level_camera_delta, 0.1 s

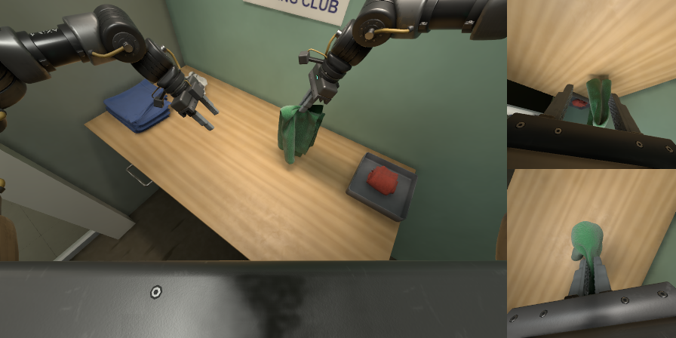R 164 400 501, -34 94 9, 0 -9 100, 10. L -133 410 456, 55 83 -4, 12 -3 99, 59. Base. Head 0 57. Camera 1533, 0 84 54, 100 0 0

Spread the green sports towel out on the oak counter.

R495497492496500500496 L520492508499495492500 B500500500
